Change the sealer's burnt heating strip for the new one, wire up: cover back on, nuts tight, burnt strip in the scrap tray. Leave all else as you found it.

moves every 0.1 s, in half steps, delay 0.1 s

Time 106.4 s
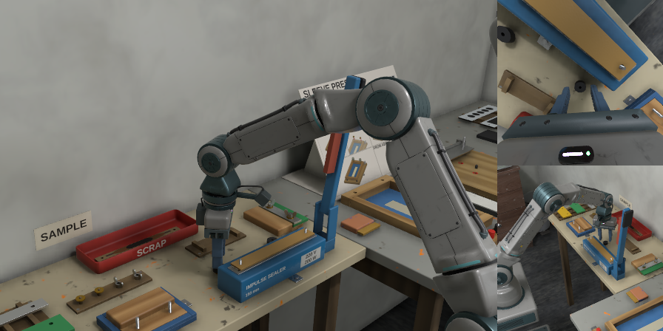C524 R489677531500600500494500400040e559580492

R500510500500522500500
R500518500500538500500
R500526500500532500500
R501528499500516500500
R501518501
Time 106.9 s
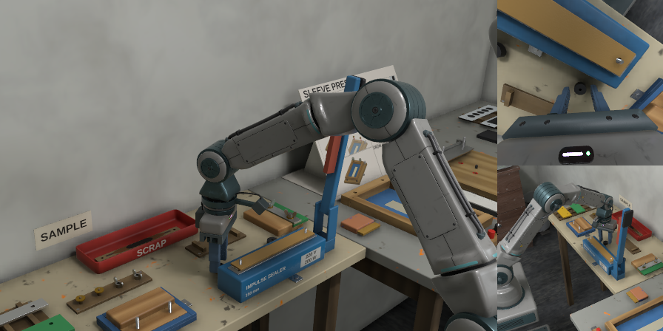C524 R489682531500600500473500404040e556581492

R500506500
hold
hold
R500500500500500500460
hold
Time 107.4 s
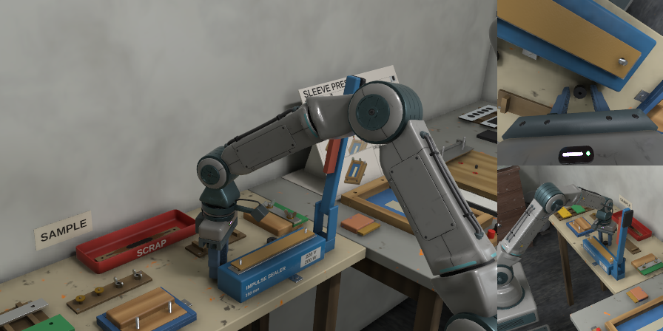C524 R489684531500600500472500404031e556581492

hold
hold
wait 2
R501484501500482500500
R501468501500460500500
R500458500500436500500
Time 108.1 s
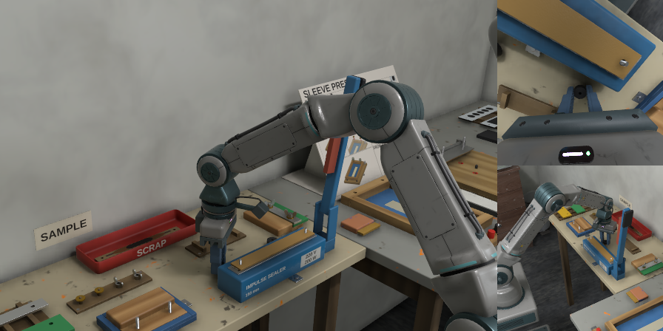C524 R489681531500600500481500402023e557581493

R499458499500416500500
R500454500501406499500
R503448500501404499500
R503446497500404500500
R506450494499402499500e531496511
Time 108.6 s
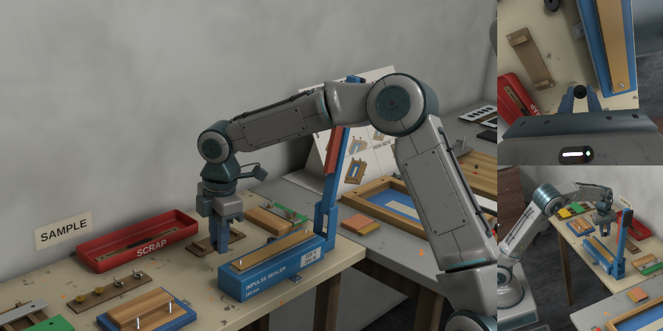C524 R490669530500600500558500419023e563579494

R511454486499402499500e533494510
R517462477500404500500e535490501
R521472470501404499500e537488497
R524484465501404499500
R524494465499404499500
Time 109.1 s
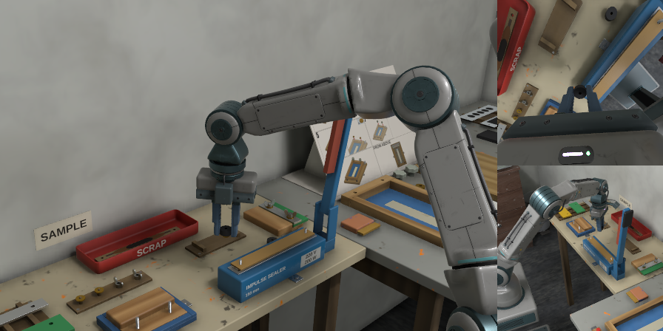C524 R494658524500600501600500505023e574576495

R525498463499404499500
R521502467499404499500
R520502472500404500500
R514502480500404500500e530514527
R511500486500410500500
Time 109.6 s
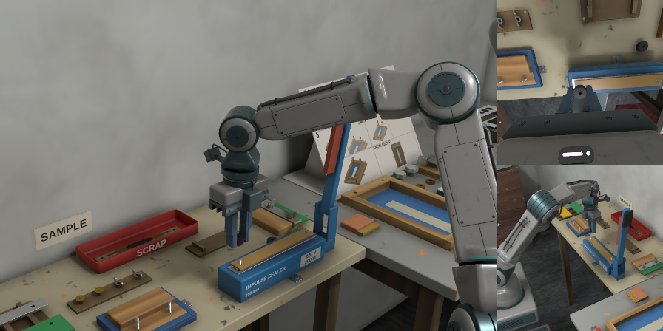C524 R499658516500600500565500576023e581575496

R507502493499444499500
R503500497499480499500
R499500499
R499500499500500500500
R500502500
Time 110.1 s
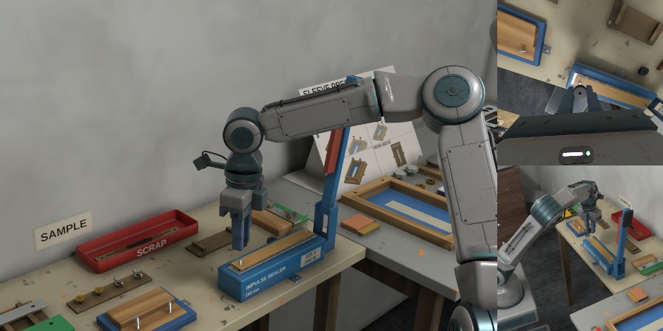C524 R500658515500600499536501593023e584578500

R500518500
R500534500
R499534501
R501524501
R500518500
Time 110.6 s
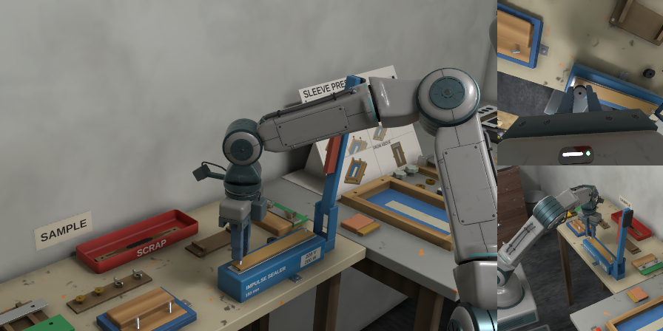C524 R500664515500600499536500593023e583580502

R500516500
R500510500
hold
hold
R500502500501544501500
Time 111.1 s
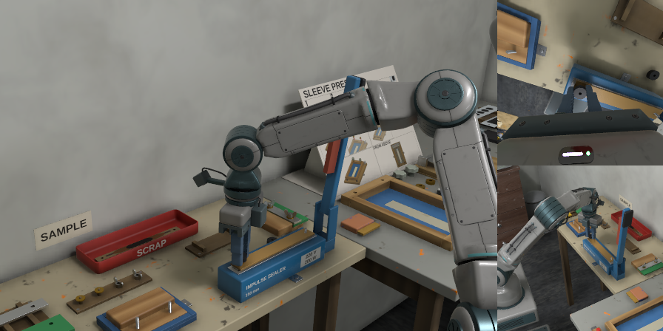C524 R500667515500600499536501593022e583581503

R500502500501588501500
R500502500500606500500
R501502499500608500500
R501502499500610500500
R499502499500610500500
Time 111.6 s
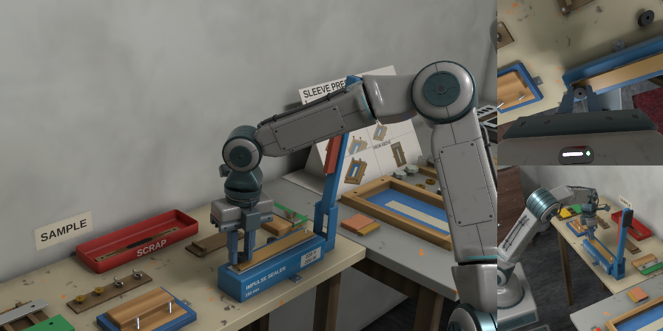C524 R500667515500600500596500528022e578573493

R499502499500608500500
R499502499499608501500
R499502499500608503500
R499502499500608503500
R499500499500608503500
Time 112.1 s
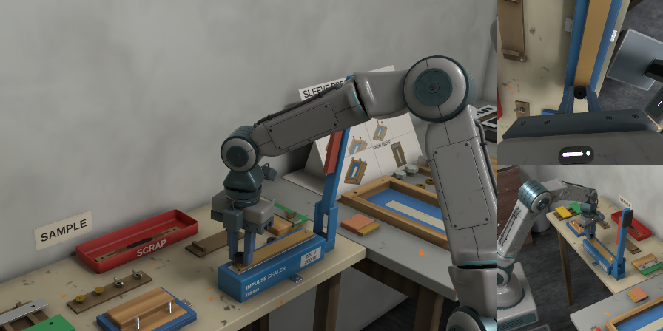C524 R501667515500600500581500441022e574569486

R499500499500608503500
R499500499500608503500e489494480
R499500499500608503500
R499500499500608503500
R499500499501608501500
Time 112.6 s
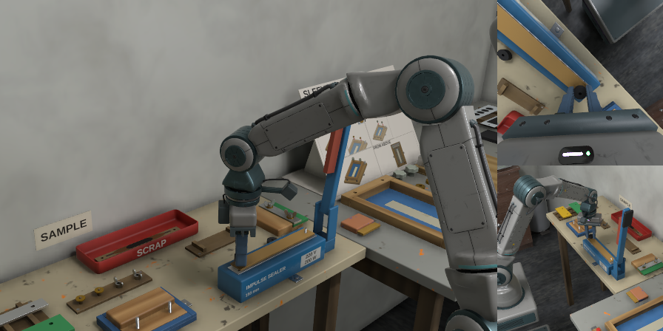C524 R501667515500600500493500400022e570567479

R499500499501606501500
R499500499501606501500
R499500501501608501500
R500500500500608503500
R500500500500608503500
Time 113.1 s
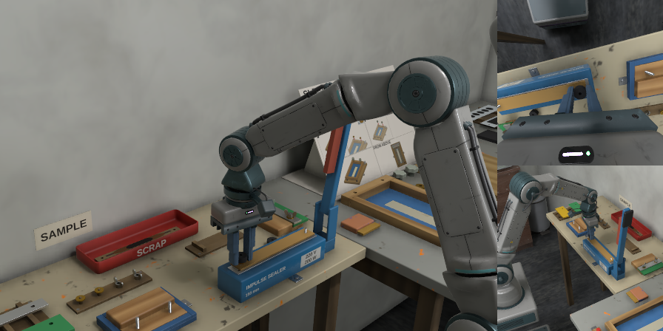C524 R501667515501600500412500452022e566566474

R500500500500608503500
R500500500499608501500
R500500500499608501500
R500500500500608503500
R500500500500608503500
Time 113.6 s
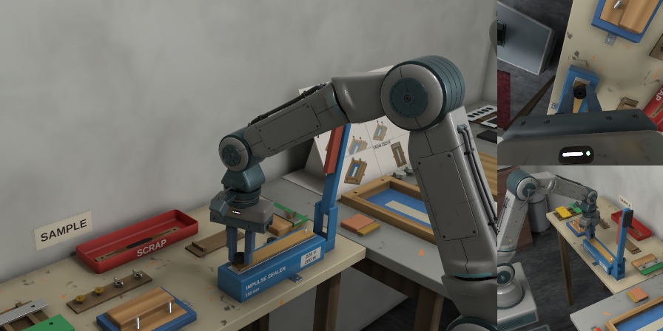C524 R501667515501600500413501548022e563565469

R500498500500606503500
R500498500500606503500
R500498500500608503500
R501496499500608503500e496498490
R501496499499608501500
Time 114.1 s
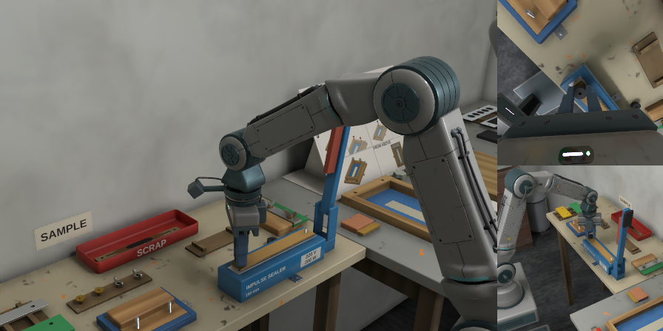C524 R500667515500600500494500600022e559565465

R501496499499600501500
R501496499500564500500
hold
hold
hold
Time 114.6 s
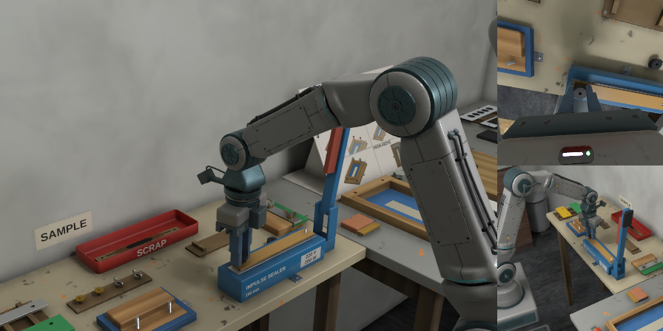C524 R500667515500600500550500586022e558565463

R501496499500492500511
R501496499500480500500
R501496499500444500500
R501500501500410500500
R501500501500394500500
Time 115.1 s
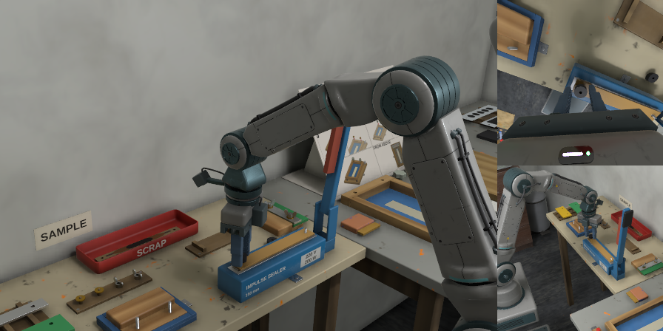C524 R501667515500600500523500597033e559565464

R500500500501392499500
R500500500501392499500
R500500500500392500500
R500500500500392500500
R500500500501390499500
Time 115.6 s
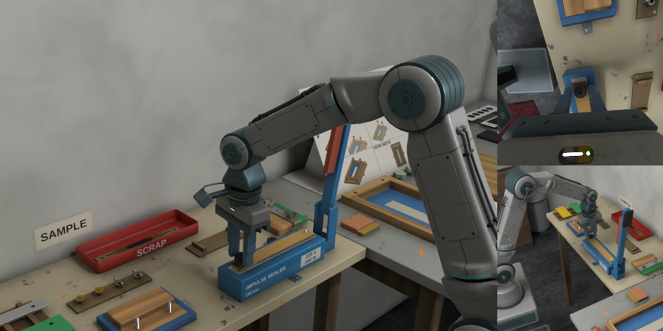C524 R501667515500600500430500572033e562565467

R500502500501390499500e513504521
R500502500499392499500
R501500501499392499500
R499498499501392499500
R499500499501392499500
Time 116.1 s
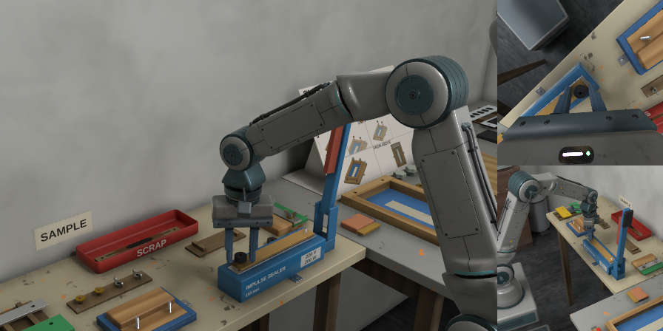C524 R501667515500600500402500478033e565566472

R500500500500392500500
R501500501500392500500
R500500500501392499500
R500502500500390497500
R500500500500392497500e516508527
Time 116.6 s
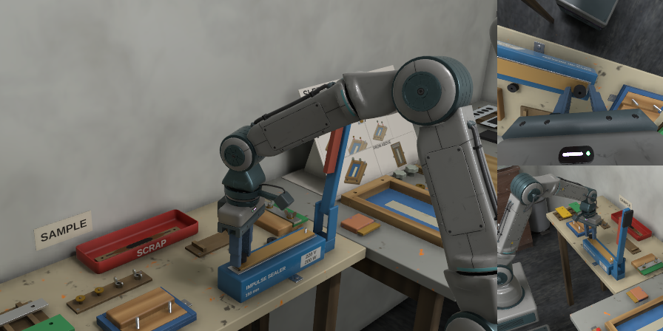C524 R500667515500600501467501406033e568566476

R501500501500392500500
R500500500500392500500
R500500500500392500500
R500500500501392499500
R500502500501392499500
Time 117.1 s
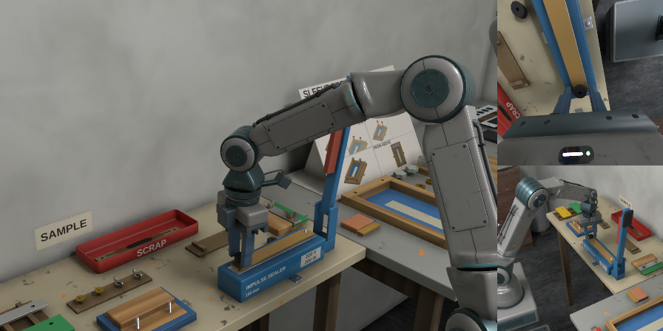C524 R500667515500600500563500422033e572568482

R500502500499392499500
R500500500499392499500e520518537
R500500500500392500500
R500500500500390500500
R500500500501390499500
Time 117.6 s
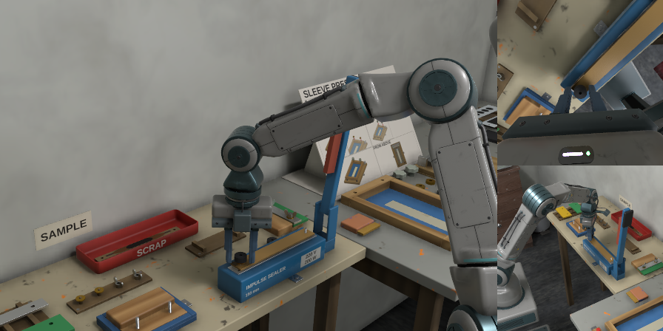C524 R500667515500600500597500522033e578573492

R500500500501392499500
R500500500500400500500
R500500500500438500500
R500500500500478500500
hold
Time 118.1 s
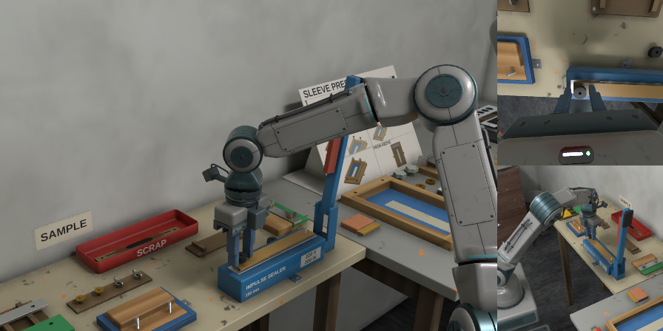C524 R500667515500600500561500579033e581577499

hold
R501500501500506500467
R500500500500520500500
R500500500500554500500
R500500500500590500500
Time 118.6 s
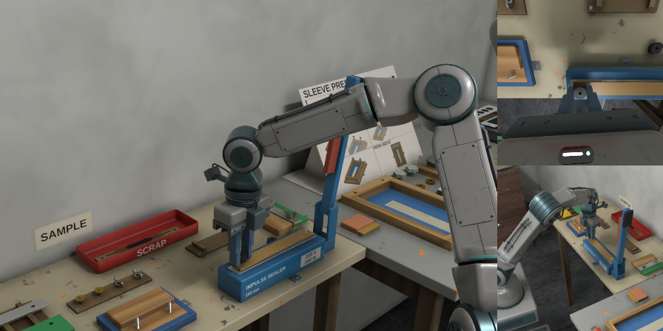C524 R500667515500600500570500572023e581577498

R500500500499606501500
R500500500499608501500e484482470
R500500500501608501500
R500500500501608501500
R499500499501608501500
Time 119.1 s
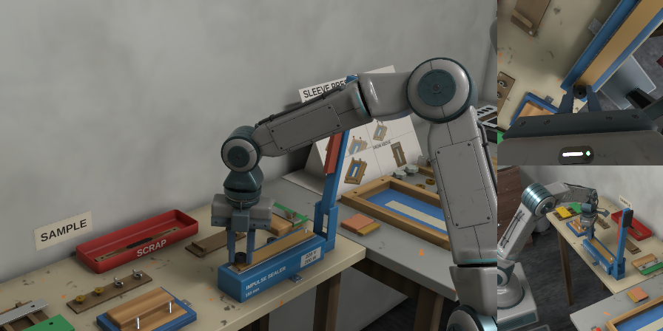C524 R500667515500600500598500482023e576571489

R499500499500608503500
R499500499500608503500
R500500500500610503500
R500500500500610500500
R500500500500608500500
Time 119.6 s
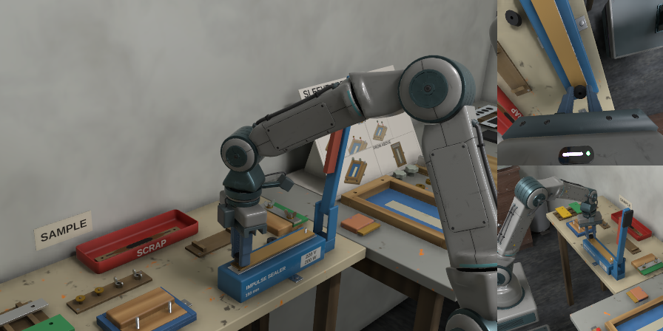C524 R501667515500600500536500407023e571568481

R500500500500608500500
R500500500501608501500
R500500500501608501500
R500500500499608501500
R500500500499608501500
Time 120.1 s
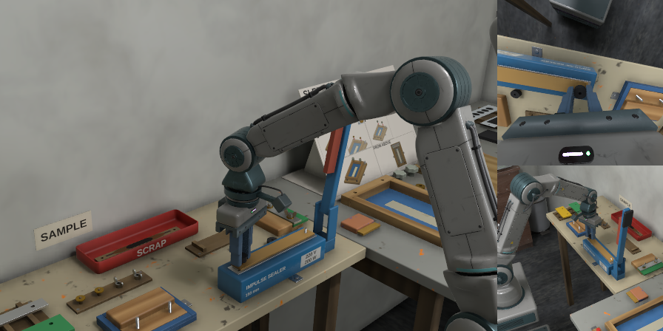C524 R501667515500600500440500420023e567566475

R500500500500608500500
R500500500500610500500e491498489
R500500500499610501500
R500500500499608501500
R500500500501608501500
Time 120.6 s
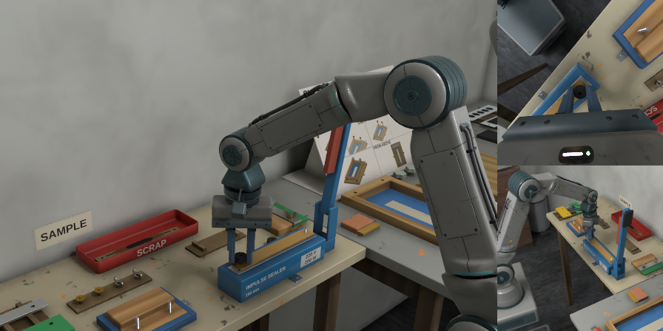C524 R501667515500600500400500509022e564566471

R500500500501608501500
R500500500500608503500
R500500500500608503500
R500500500500610500500
R500500500500610500500
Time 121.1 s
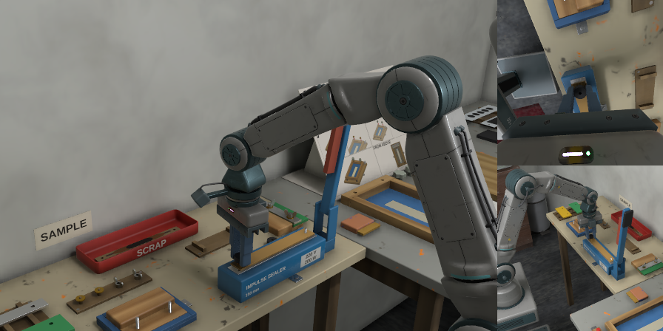C524 R501667515500600500454500589022e561565467

R500500500500608500500
R500500500500608500500
R500500500499602501500
R500500500500564503500
hold
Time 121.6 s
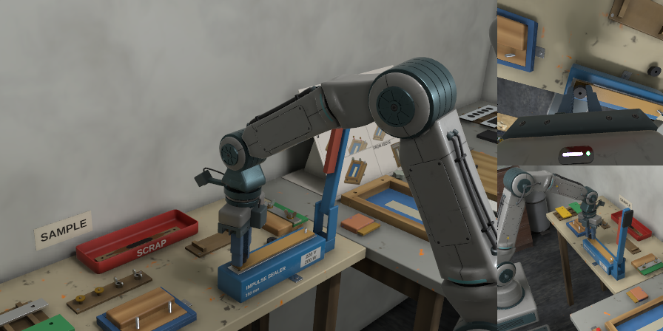C524 R501667515500600500547500589022e557565463

R500500500500504500500
hold
hold
R500500500500492500511
R500500500500480500500
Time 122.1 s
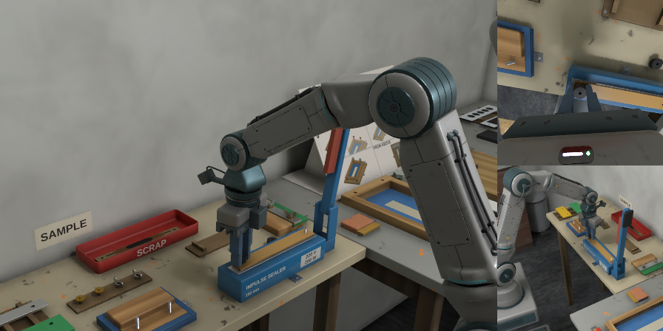C524 R501667515500600500550500587023e557565463

R500500500500444500500
R500500500500410500500
R500500500501394499500e516500518
R500500500501392499500
R500500500500390500500
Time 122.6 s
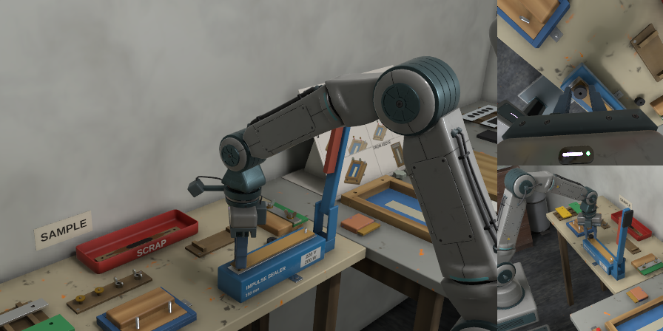C524 R501667515500600500483500599033e559565465

R500500500500390500500
R500500500500390500500
R500500500501392499500
R500500500501392499500
R500500500500390497500
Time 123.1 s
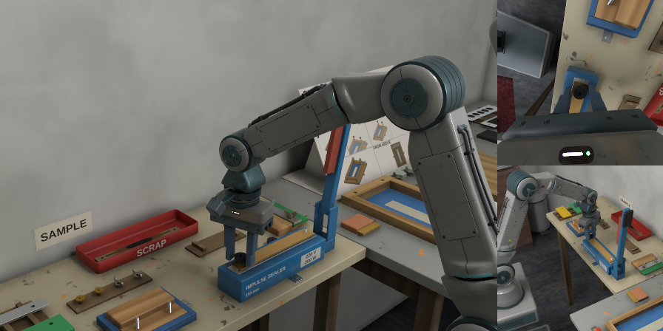C524 R500667515500600500407500537033e562565469

R501498501499390499500
R501498501500390500500
R501500499500392500500
R501502499501392499500e516504521
R500500500501390499500
